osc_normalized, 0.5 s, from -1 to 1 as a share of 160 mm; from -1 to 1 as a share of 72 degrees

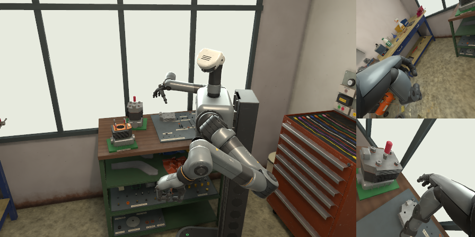R 393 -655 206, 1 0 -100, 65 -76 0, 96, tips 16 -27 115, 31 120 115, 6 121 116, -19 121 112. L 220 510 284, 0 0 -100, -98 19 0, 10, tips 18 -28 107, 26 -65 109, 6 -44 75, -13 -40 67. Camera 156 1247 957, 5 -90 -43, -100 -6 2

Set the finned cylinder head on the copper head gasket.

[-0.228, -0.391, -0.364, -0.010, 0.003, -0.399, -1.00, 0.000, 0.000, 0.000, 0.000, 0.000, 0.000, 0.000, 0.000, 0.000, 0.000, 0.000, 0.000, 0.000, 0.000, 0.000, 0.000, 0.000, 0.000, 0.79, 0.000, 0.000, 0.000, 0.000, 0.000, 0.000, 0.000, 0.000, 0.000, 0.000, 0.000, 0.000]
